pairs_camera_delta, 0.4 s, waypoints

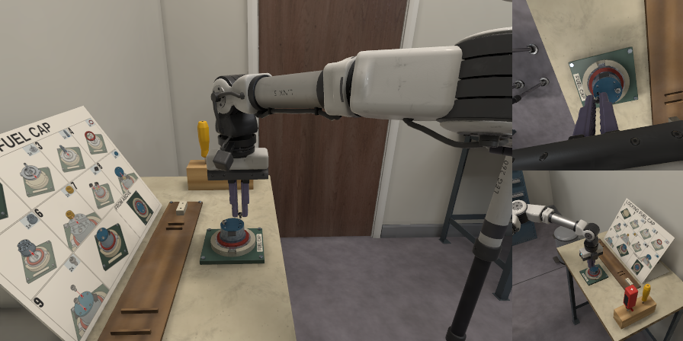R -32 78 612, 2 93 36, -100 2 -1, 8. Camera 385, -1 -93 -37

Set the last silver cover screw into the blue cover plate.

position x=-1 y=+8 z=+3 grip=-8
